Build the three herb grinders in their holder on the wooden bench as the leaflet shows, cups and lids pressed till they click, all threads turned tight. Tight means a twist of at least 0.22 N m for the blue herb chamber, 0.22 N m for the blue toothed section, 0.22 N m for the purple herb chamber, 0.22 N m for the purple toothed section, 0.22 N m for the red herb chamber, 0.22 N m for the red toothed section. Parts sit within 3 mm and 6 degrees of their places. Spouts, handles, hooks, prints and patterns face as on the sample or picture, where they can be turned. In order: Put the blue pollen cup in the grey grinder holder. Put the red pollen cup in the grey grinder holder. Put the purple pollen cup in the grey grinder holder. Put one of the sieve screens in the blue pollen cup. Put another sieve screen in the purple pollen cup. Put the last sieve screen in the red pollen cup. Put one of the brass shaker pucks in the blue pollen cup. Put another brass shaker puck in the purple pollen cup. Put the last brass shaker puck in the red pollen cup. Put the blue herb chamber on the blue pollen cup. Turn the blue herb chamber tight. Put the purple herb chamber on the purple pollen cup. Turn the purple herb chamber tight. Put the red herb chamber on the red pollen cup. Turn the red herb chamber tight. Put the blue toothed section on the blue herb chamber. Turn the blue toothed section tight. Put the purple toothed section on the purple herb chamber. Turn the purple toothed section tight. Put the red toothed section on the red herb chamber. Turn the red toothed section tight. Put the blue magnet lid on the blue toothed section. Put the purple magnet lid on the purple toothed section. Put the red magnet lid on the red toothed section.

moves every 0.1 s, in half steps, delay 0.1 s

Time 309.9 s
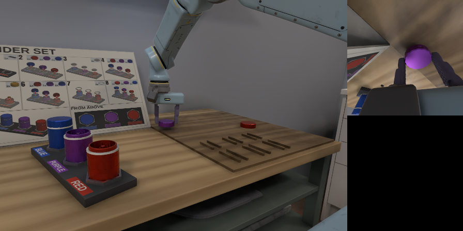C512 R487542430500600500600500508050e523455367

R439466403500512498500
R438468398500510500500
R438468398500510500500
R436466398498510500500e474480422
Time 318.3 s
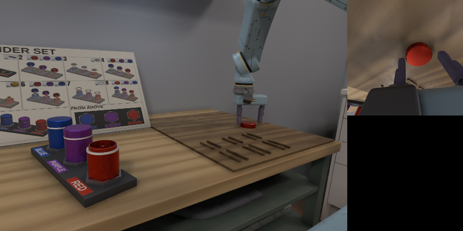C512 R557545444500600500600500509062e557441383

R502504500500500500460
R502500500500500500460
R502498500502500500460
R502500500502500500460
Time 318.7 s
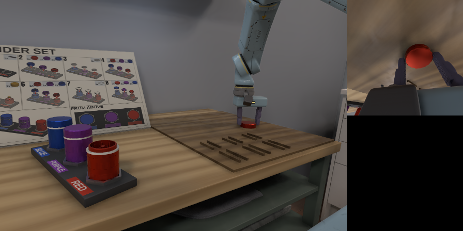C512 R558546444500600500600500509051e557442384

R500500500500500500490
R500500500498500500490
R500500500500500500490
hold
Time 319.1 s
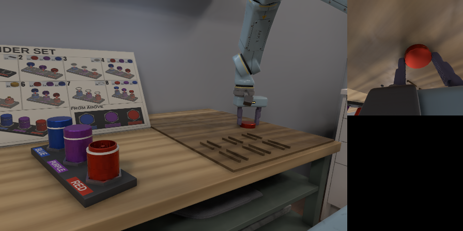C512 R558546444500600500600500509050e557442384

hold
hold
R493480493
R483462482
R457462457500504498500
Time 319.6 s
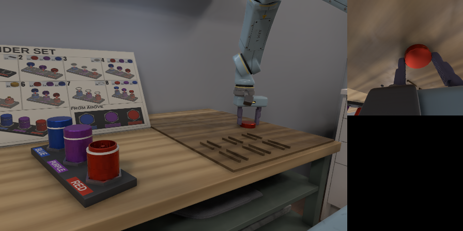C512 R557545444500600500600500508050e557440383

R432472432500506498500
R416478417500506500500
R415478412498506500500e449466427
R415480412498506500500e449472425
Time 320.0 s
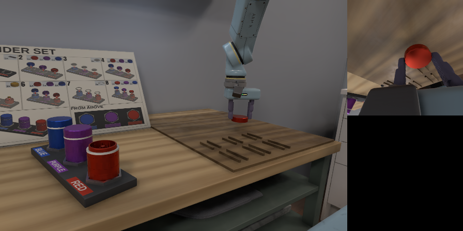C512 R545538430500600501600500505050e550432371

R415480412500506500500
R417480413500506500500
R415480412500506500500
R415480412498506500500
